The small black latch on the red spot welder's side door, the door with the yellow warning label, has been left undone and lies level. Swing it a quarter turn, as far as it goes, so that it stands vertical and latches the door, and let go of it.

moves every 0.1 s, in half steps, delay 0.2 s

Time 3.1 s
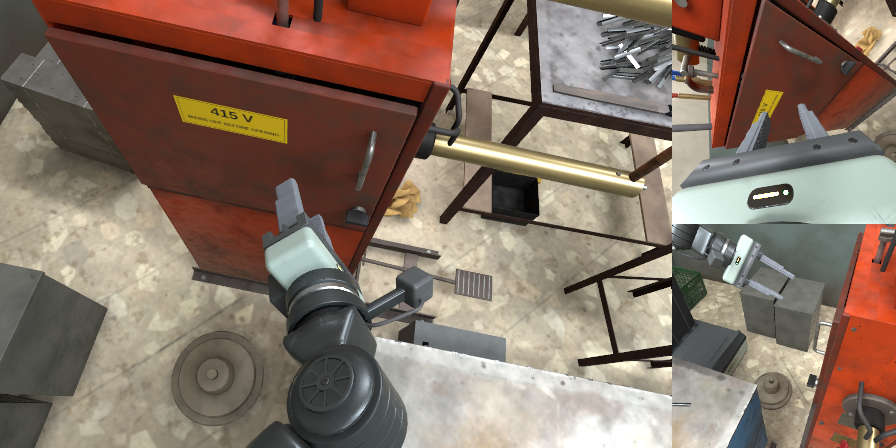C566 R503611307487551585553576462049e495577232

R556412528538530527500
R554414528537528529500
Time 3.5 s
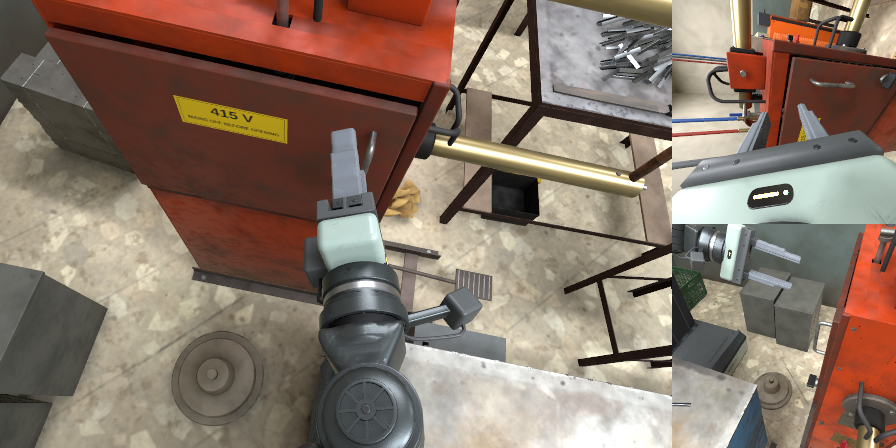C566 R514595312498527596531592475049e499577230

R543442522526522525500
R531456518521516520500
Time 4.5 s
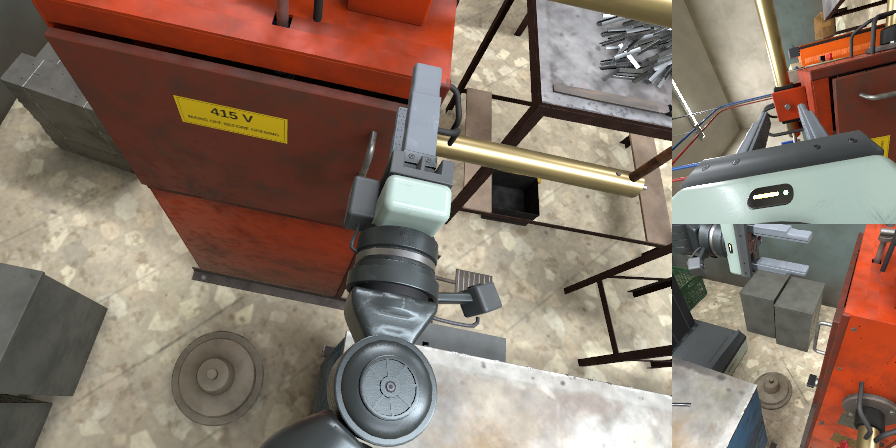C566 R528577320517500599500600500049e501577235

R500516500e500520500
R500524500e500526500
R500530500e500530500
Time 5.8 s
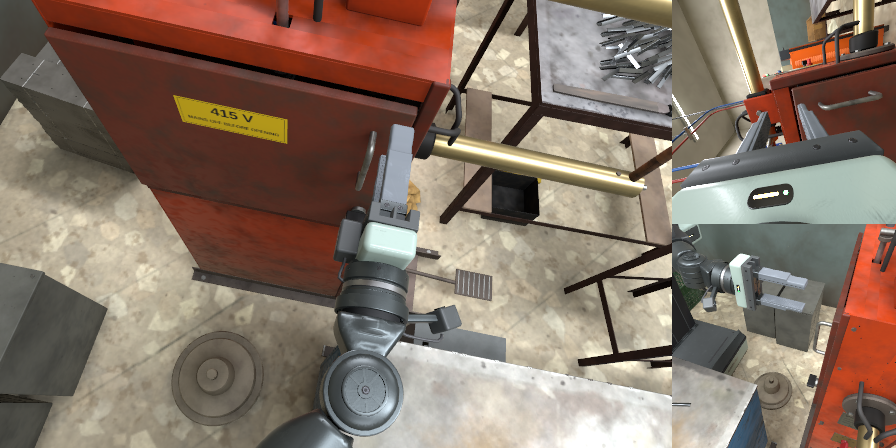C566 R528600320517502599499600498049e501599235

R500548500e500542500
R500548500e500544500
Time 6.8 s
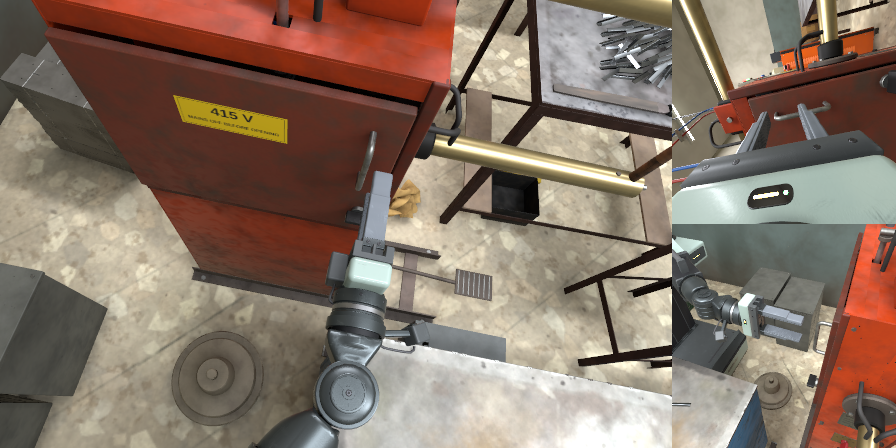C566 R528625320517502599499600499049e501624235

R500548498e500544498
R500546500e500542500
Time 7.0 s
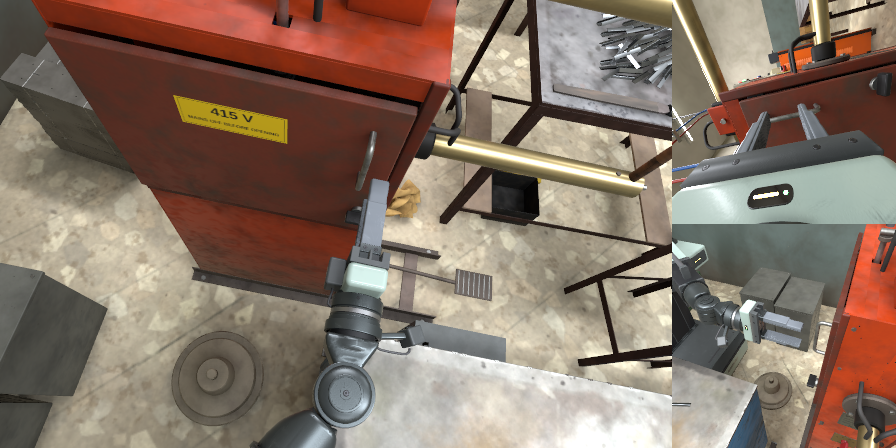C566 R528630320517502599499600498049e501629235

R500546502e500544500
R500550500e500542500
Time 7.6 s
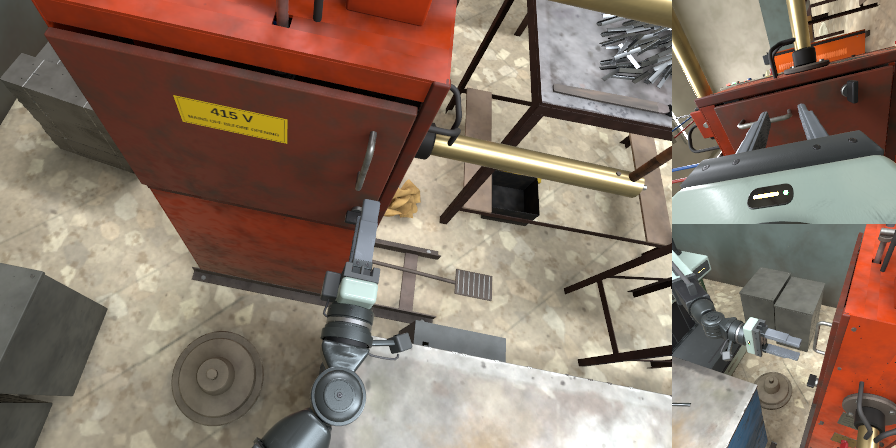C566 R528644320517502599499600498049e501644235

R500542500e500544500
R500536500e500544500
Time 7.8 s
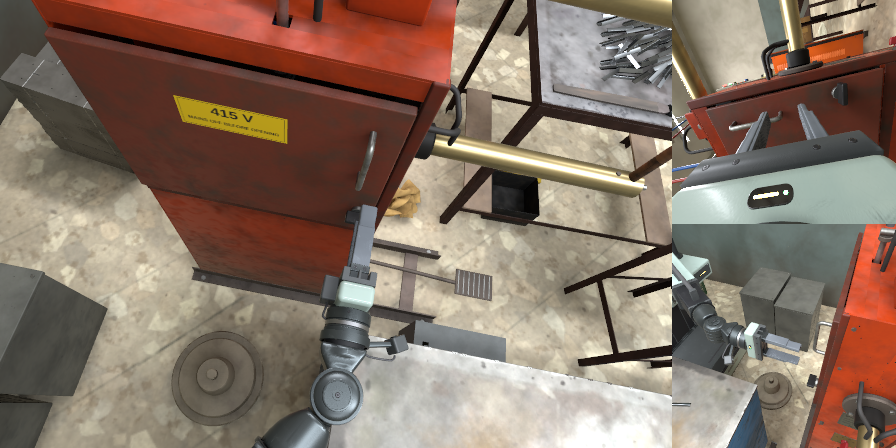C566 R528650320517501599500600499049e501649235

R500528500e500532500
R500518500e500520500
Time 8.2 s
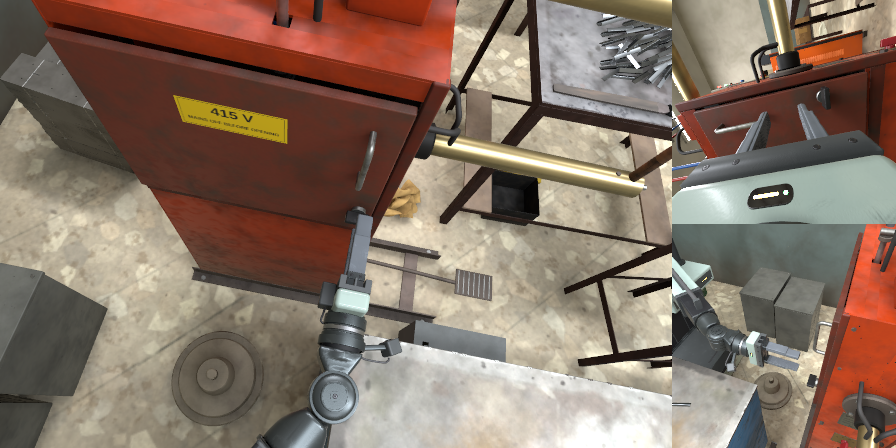C566 R528658320517500599500600500049e501658235

hold
hold
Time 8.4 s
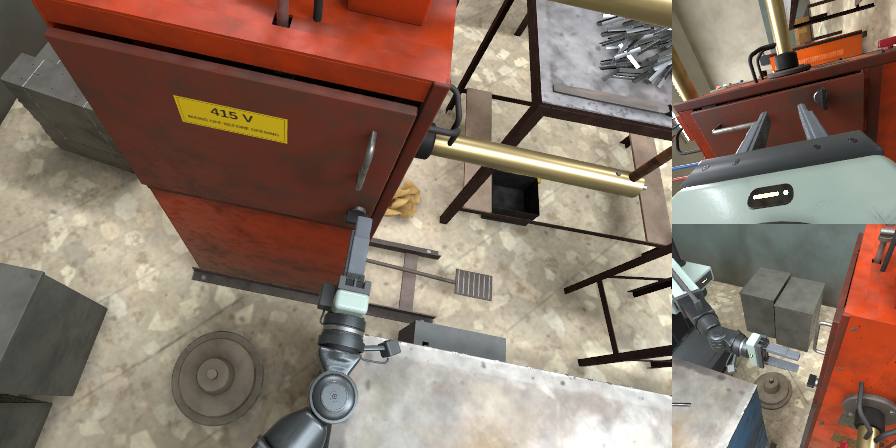C566 R528659320517500599500600500049e501659235

R500508500e500508500
R500522500e500522500
R500538500e500536500
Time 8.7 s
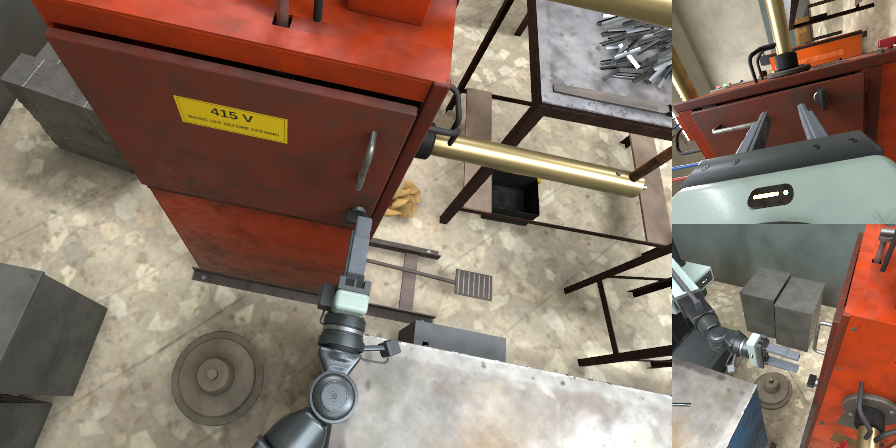C566 R528659320517500599500600500049e501659235

R500550500e500544500
R500558500e500546500
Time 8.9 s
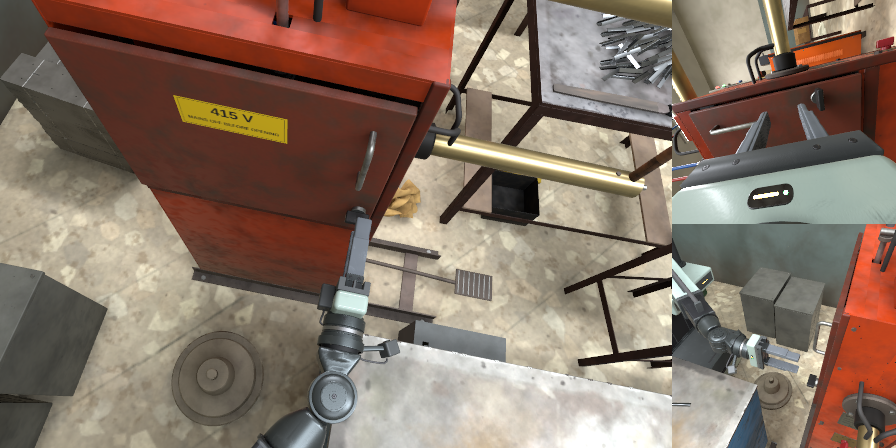C566 R528661320517500599500600500049e501661235

R500554500e500544500
R500548500e500544500
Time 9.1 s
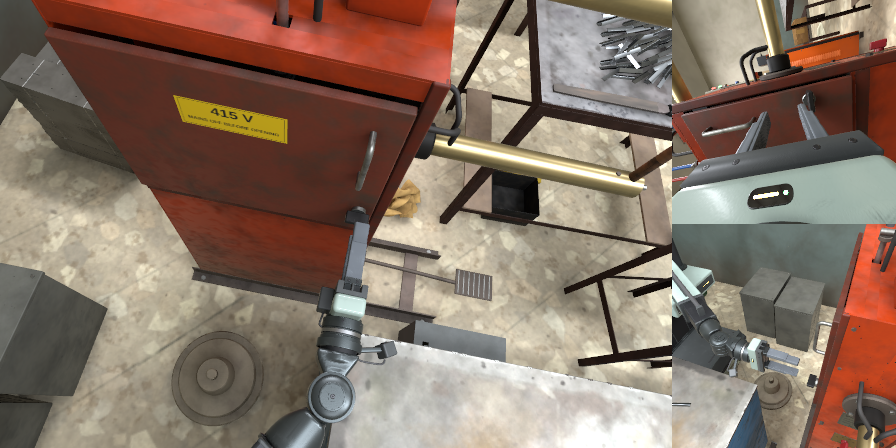C566 R528667320517501599500600500049e501666235

R500544500e500544500
R500532500e500540498
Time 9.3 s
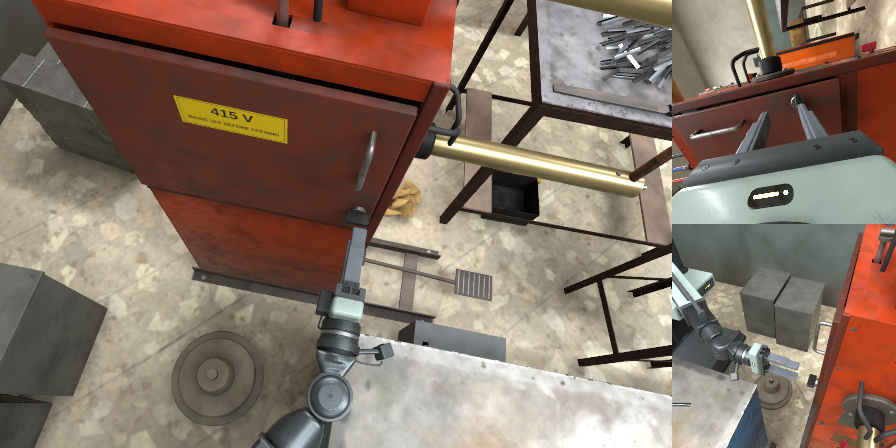C566 R528672320517502599500600499049e501671235

hold
hold
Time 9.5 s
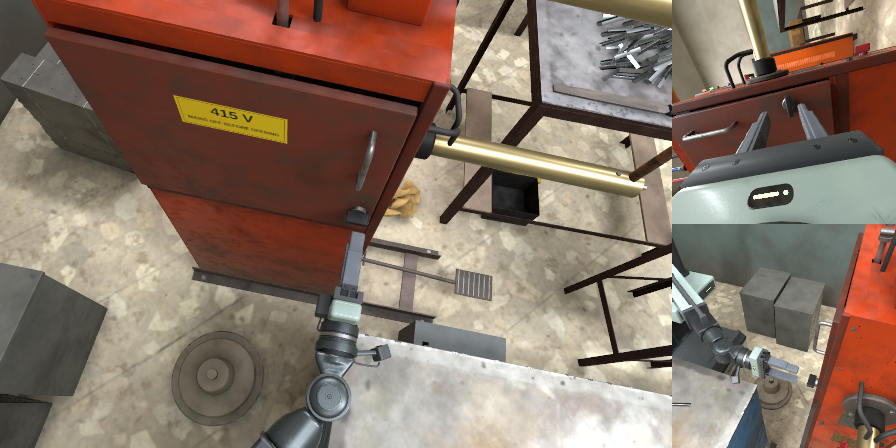C566 R528677320517501599500600499049e501676235

hold
hold
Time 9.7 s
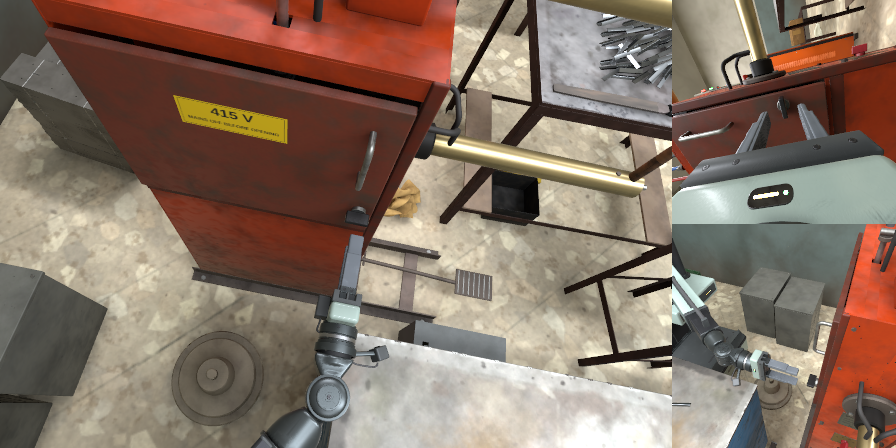C566 R528679320517500599500600500049e501679235

hold
R502500513
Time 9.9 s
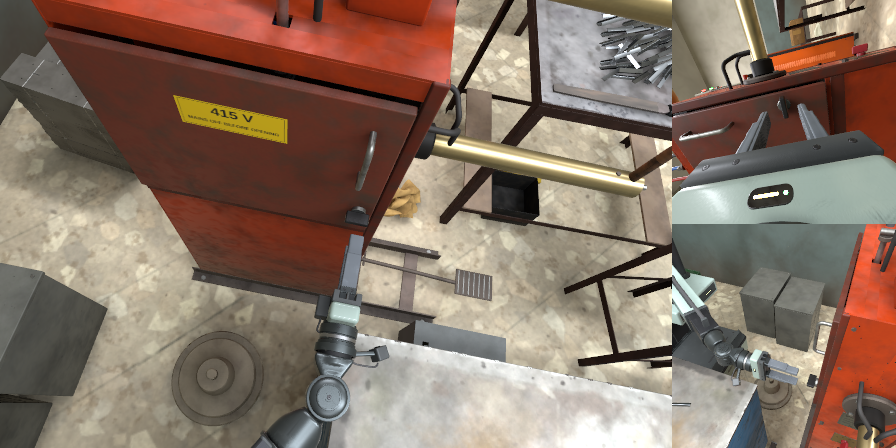C566 R528679320517500599500600500049e501679235

R503498527
R504498537
R505498541
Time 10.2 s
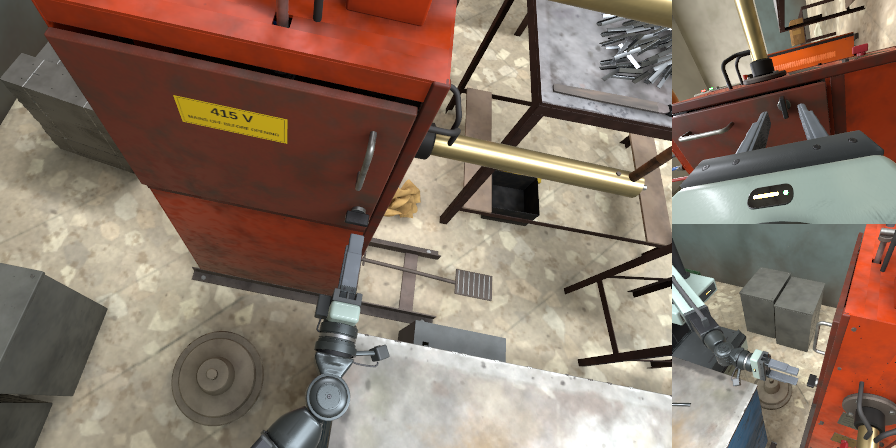C566 R528679321517500599500600500049e501679236

R506498538500500500500
R505498531
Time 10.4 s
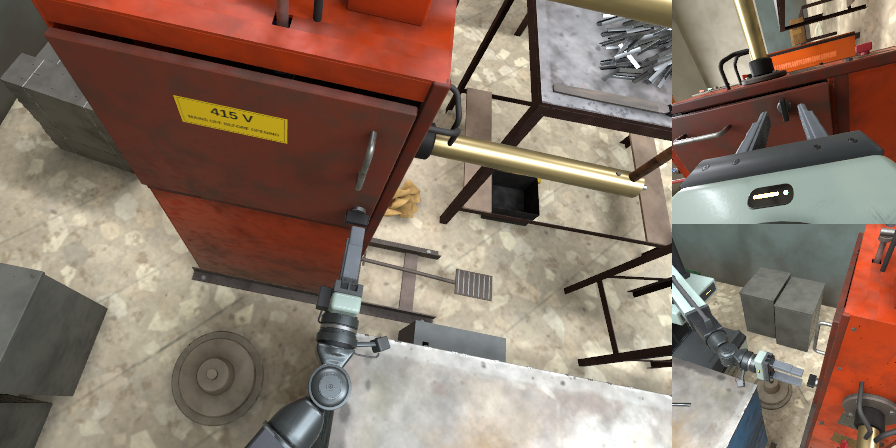C566 R529679325517500599500600500049e502679240

R502498523
R501500516
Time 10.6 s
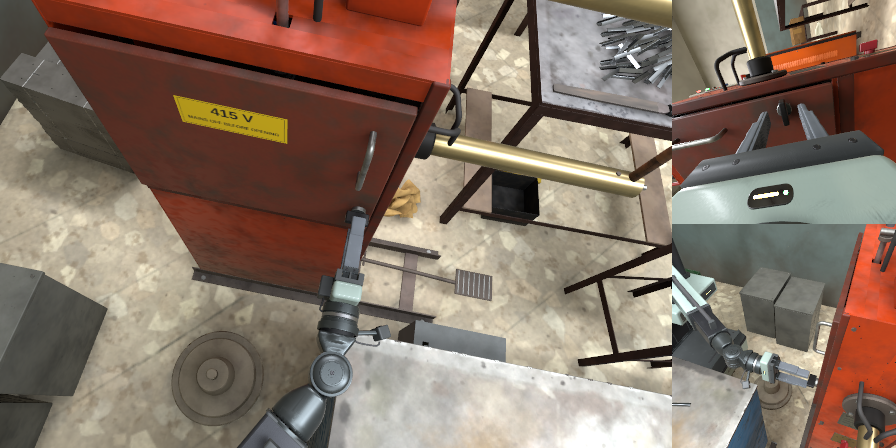C566 R529679329517500599500600500049e502679244

hold
R502498502
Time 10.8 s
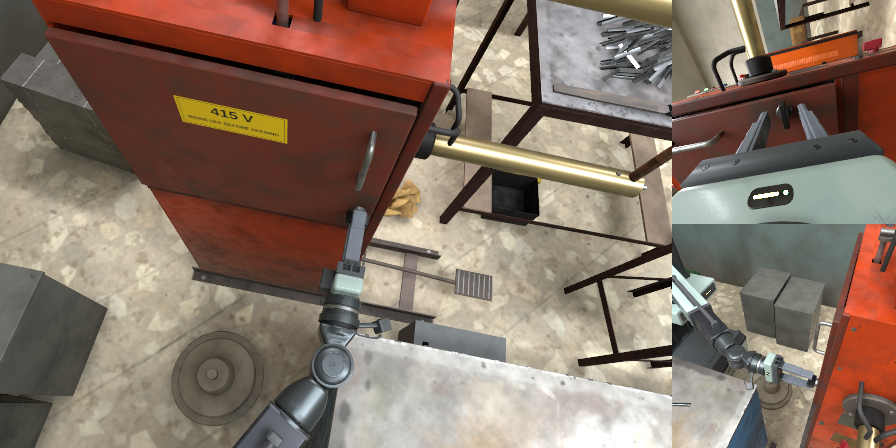C566 R530678332517500599500600501049e503679247

hold
R500500500500500500500
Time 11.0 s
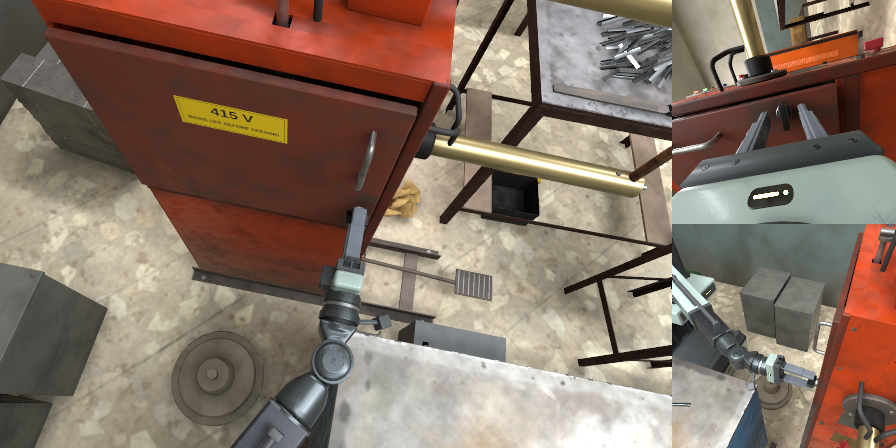C566 R530679333517500599500600500049e503679248

R500500500500500500460
R500500500500500500460
R500500500500500500460
hold
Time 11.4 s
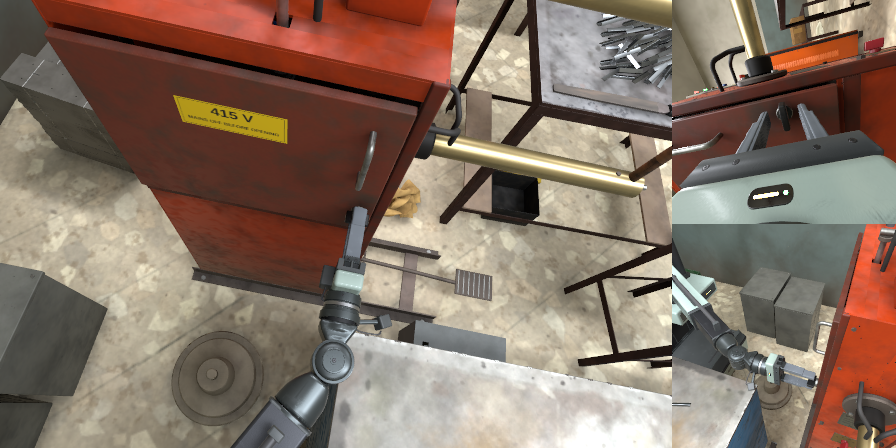C566 R530678333517499599500600501049e503679248

R500500500500500500460
R500498500500500500484
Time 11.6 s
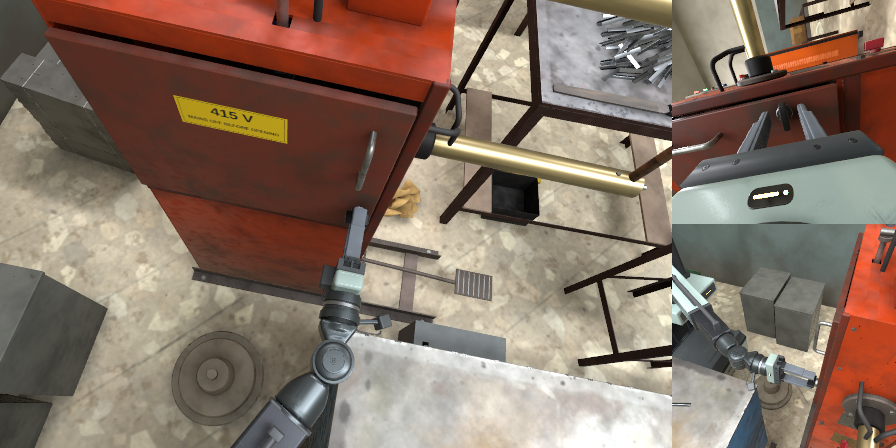C566 R530678333517500599500600500031e503679248

R500498500
hold
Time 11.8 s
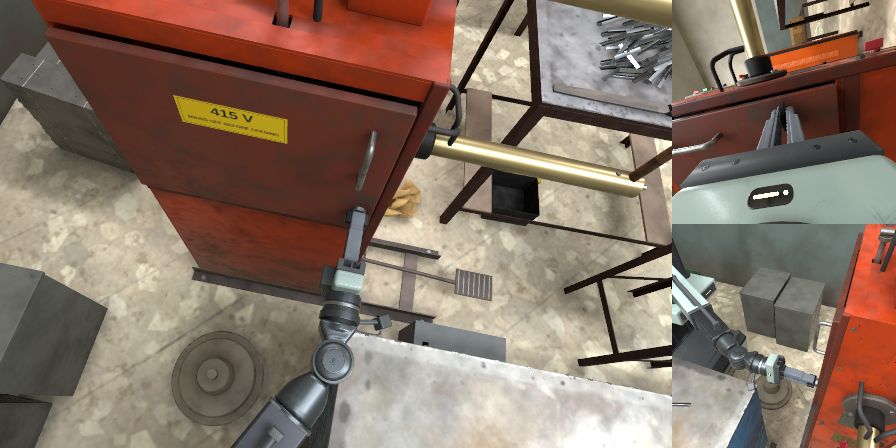C566 R530679333517500599500600500011e503679248

R500498500500500498500
R500498502498500487500
R501498504496500475500
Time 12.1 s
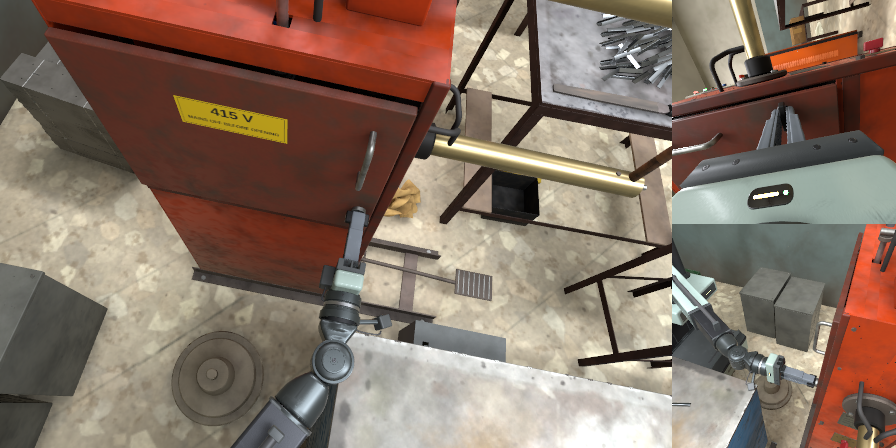C566 R530679333517500599500600500011e503679248

R501498504494500456500
R501498504489500435500
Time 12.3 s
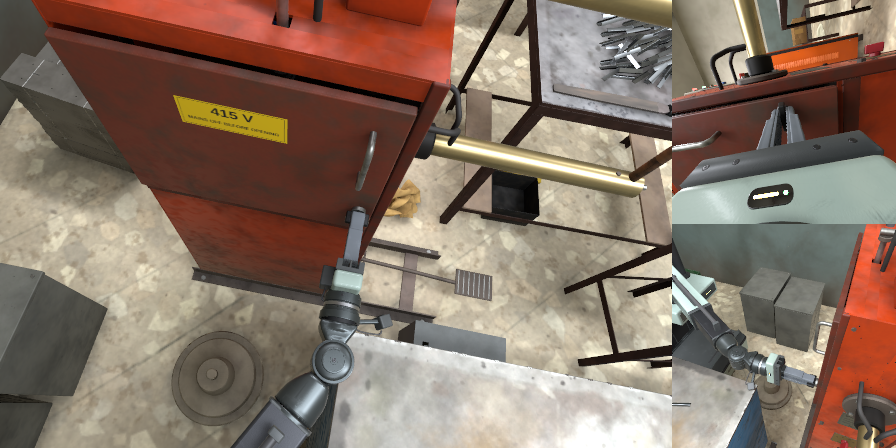C566 R530679333517500599506600499011e503679248

R501498504486500416500
R501498504484500406500
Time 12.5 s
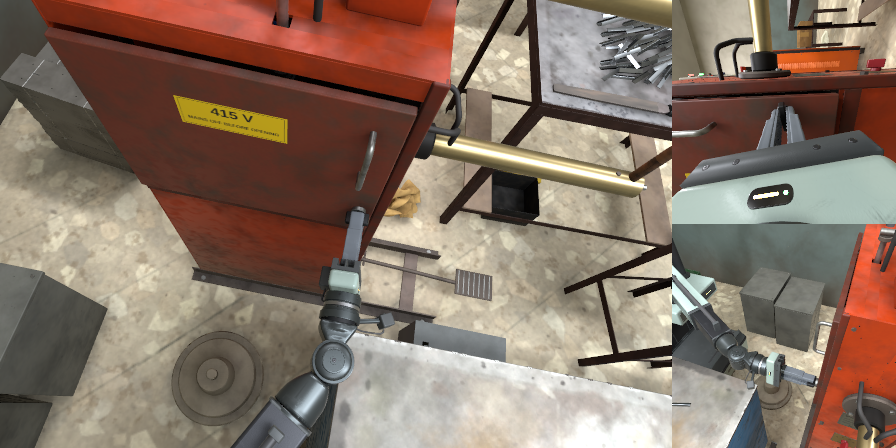C566 R530679333517500599525597496011e503679248

R501498504483500400500
R501498504481500399500
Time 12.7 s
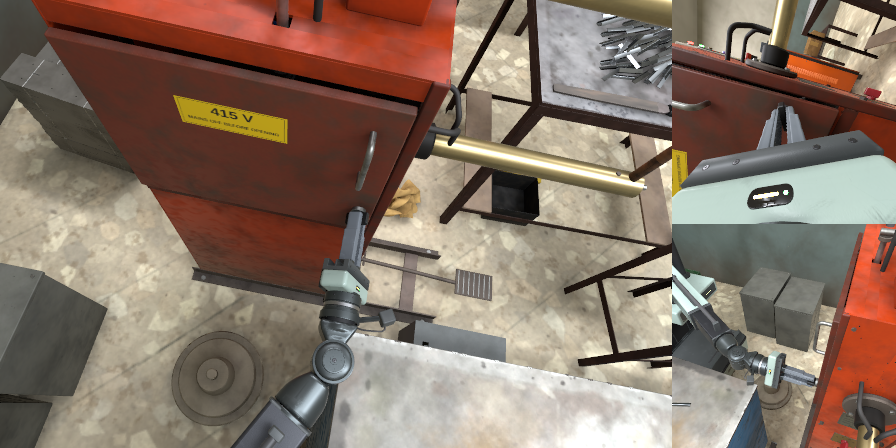C566 R530679333517500599555583491011e503679248

R501498504484502408500
R501498504486502418500
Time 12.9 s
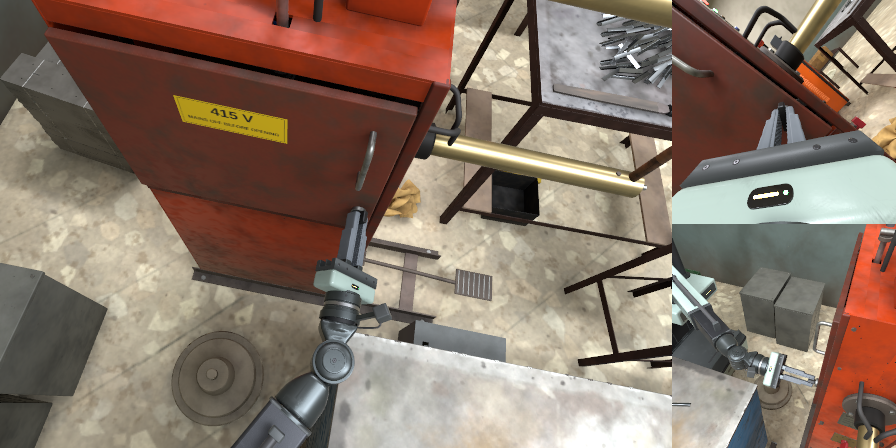C566 R530679333517499599581556487011e503679248

R501500504489502437500
R501500504492502454500
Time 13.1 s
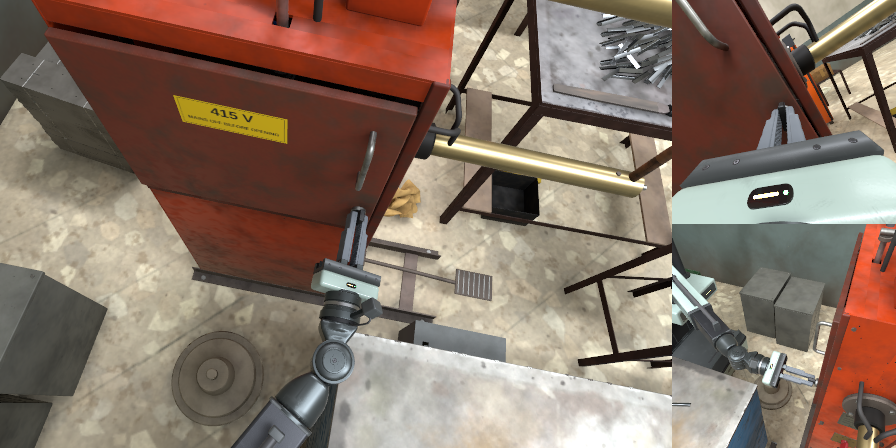C566 R530678333517499599593533484011e503679248

R501500504496502475500
hold
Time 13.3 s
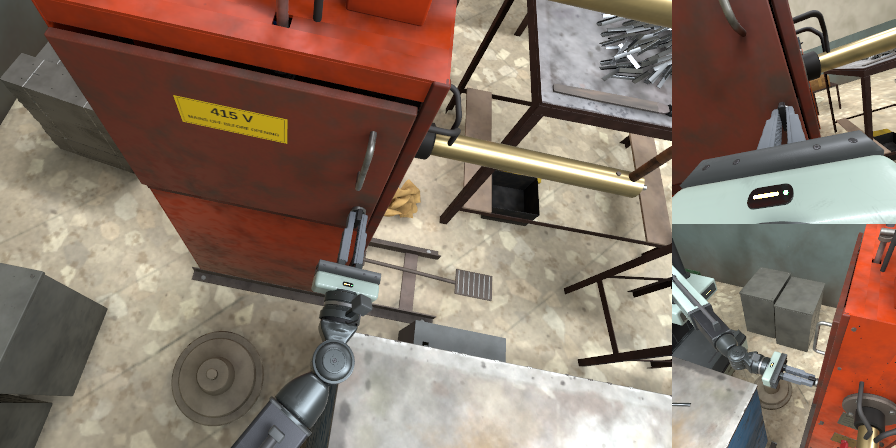C566 R530678333517499599599505483011e503679248

hold
R501500504499502494539
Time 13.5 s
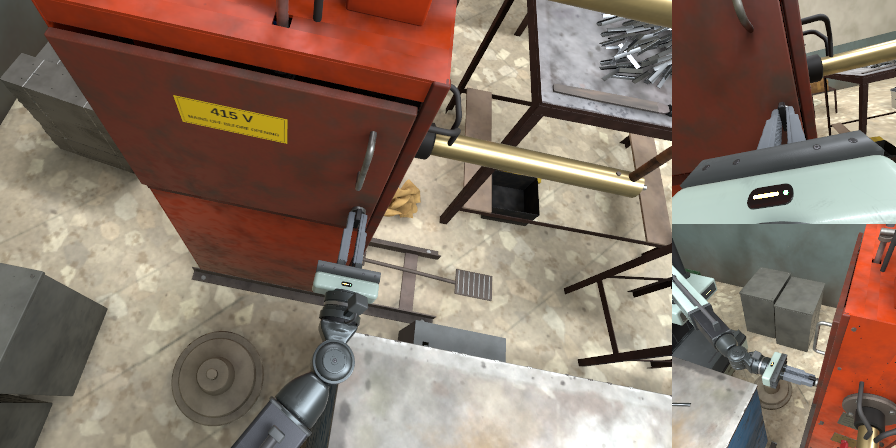C566 R530678333517499599599500483011e503679248

R502500502
hold
R502500500
hold
R500500498
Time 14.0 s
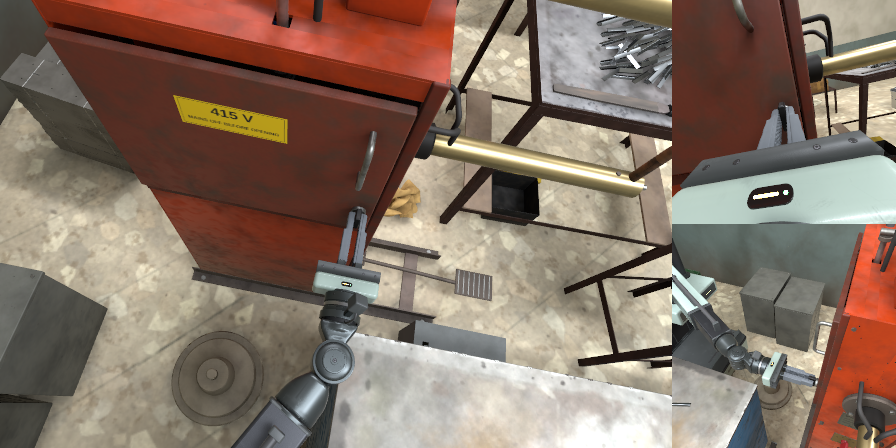C566 R530678333517499599599499483016e503679248

R498500498500500498500
R499500496
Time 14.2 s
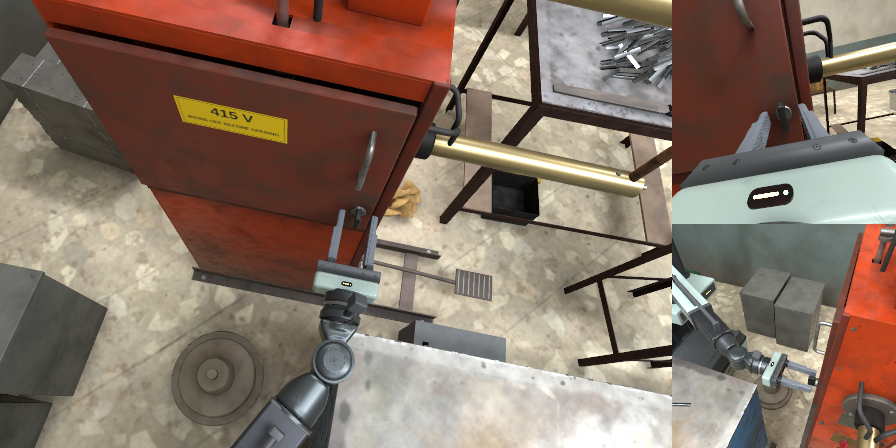C566 R530678333517499599599498483050e503679248

R498500487
R495500473
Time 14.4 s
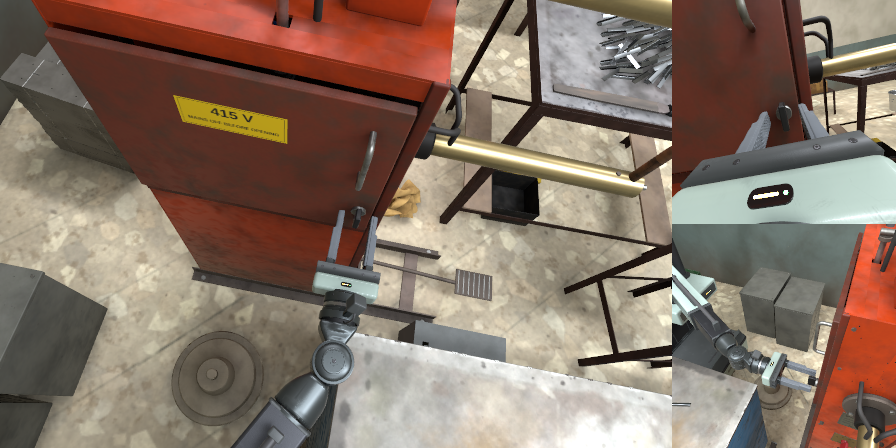C566 R530678333517499599599498483050e503679247

R492500454
R489500437
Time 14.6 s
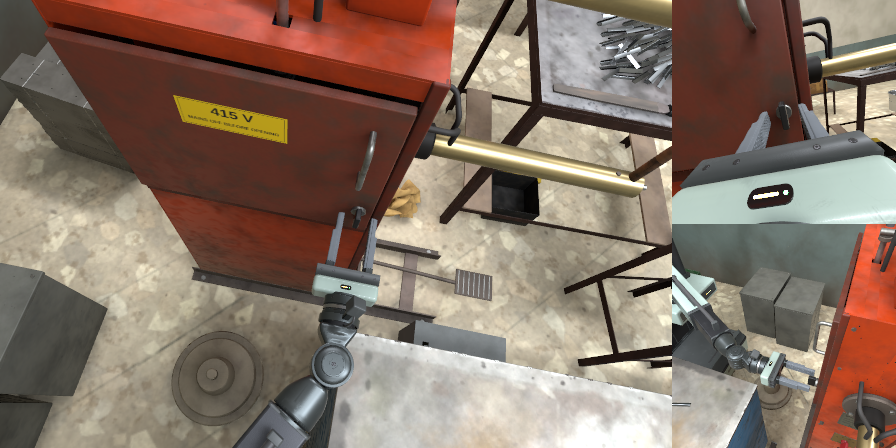C566 R530678331517499599599497483050e503679246

R488500429
R488500431
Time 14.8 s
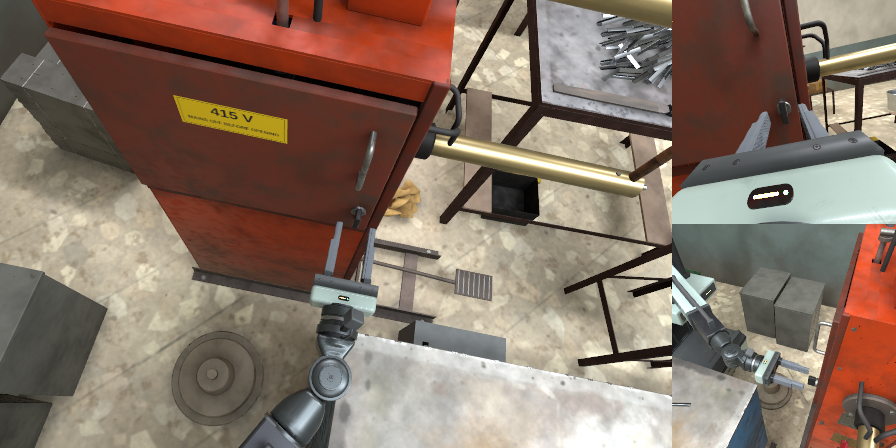C566 R529678325517499599598497483050e502679242

R490500441
R491500458
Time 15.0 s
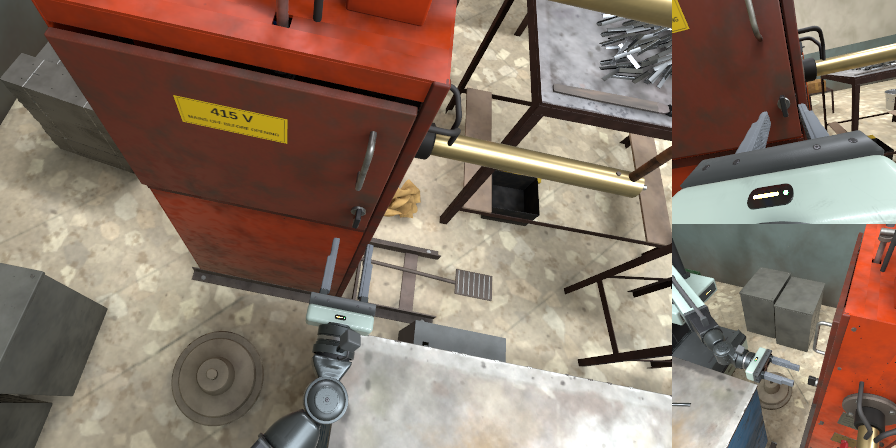C566 R528678319517499599598497483050e500679234

R496500479
R499500494
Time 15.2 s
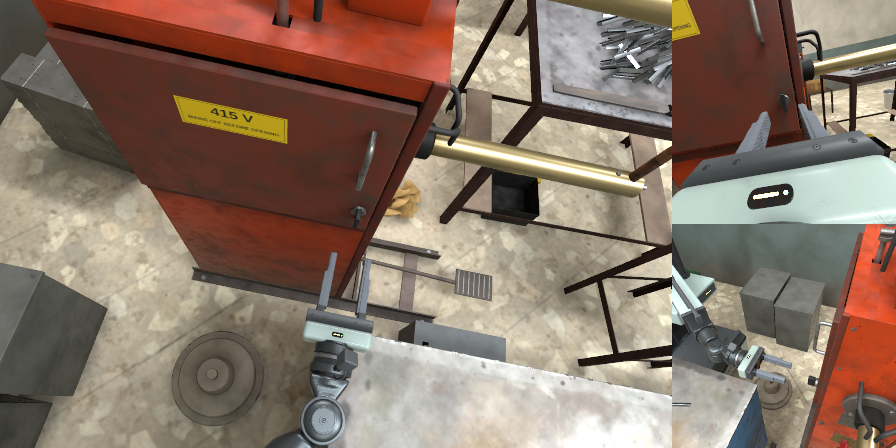C566 R526678311517499599598497483050e498679228

hold
hold
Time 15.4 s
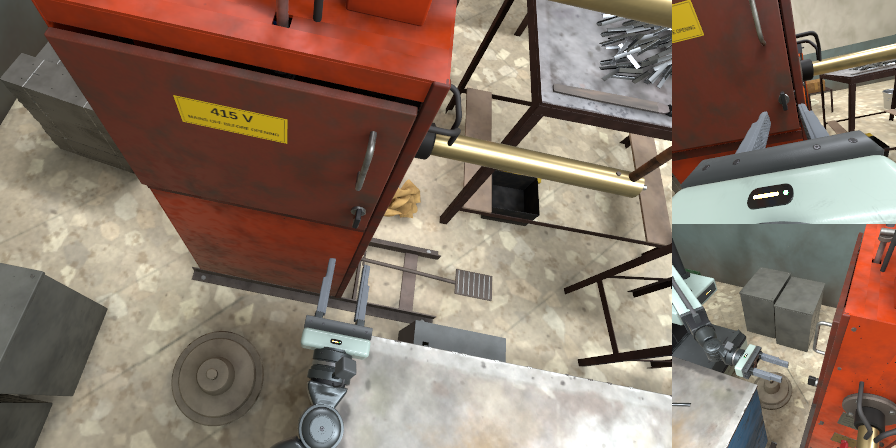C566 R526678309517499599598497483050e497679225

hold
hold
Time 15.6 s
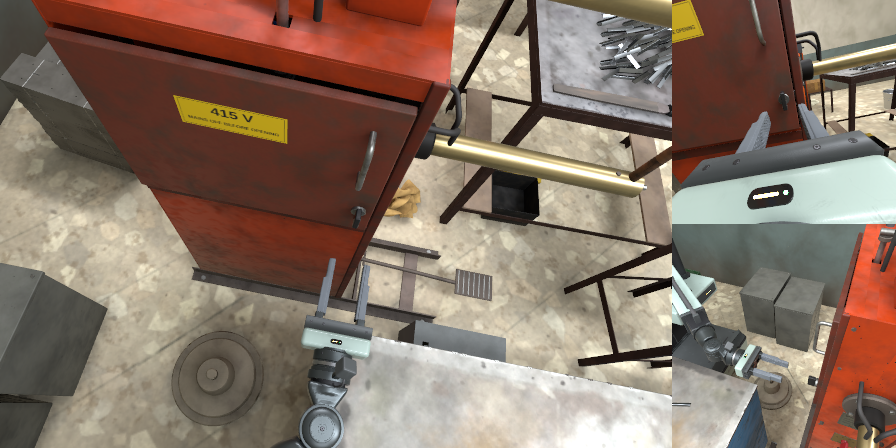C566 R526678309517499599599497483050e497679225

hold
hold
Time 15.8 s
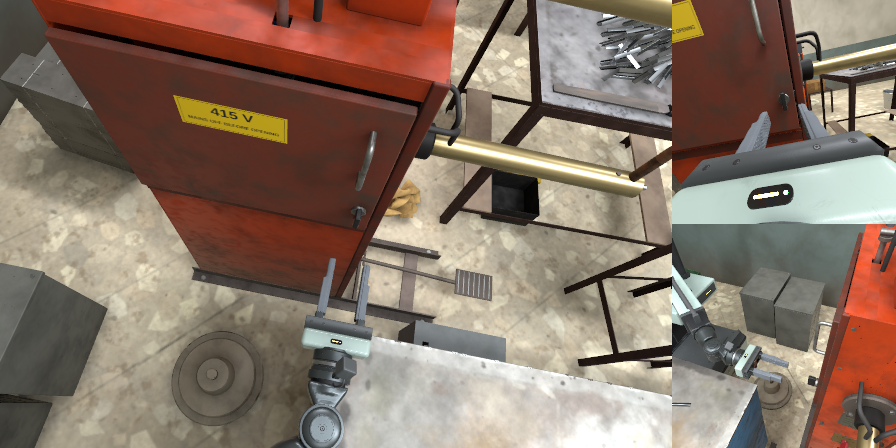C566 R526678309517499599599497483050e498679225

hold
hold
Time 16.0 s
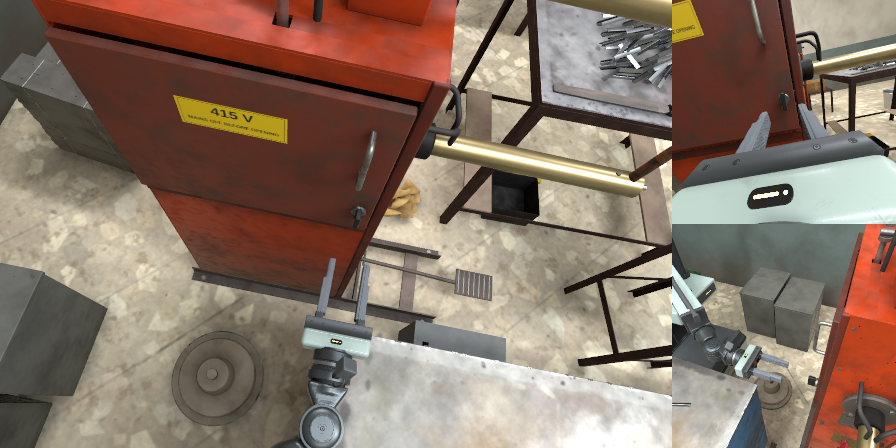C566 R526678309517499599599497483050e498679225

hold
hold
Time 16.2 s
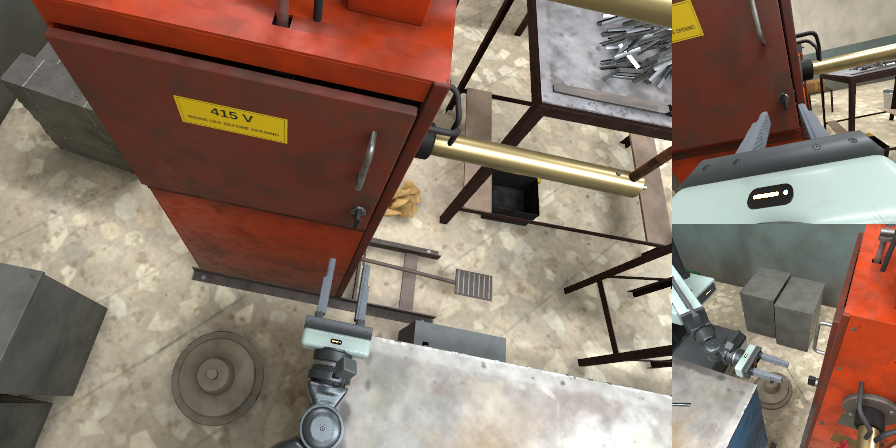C566 R526678309517499599599497483050e498679225

done
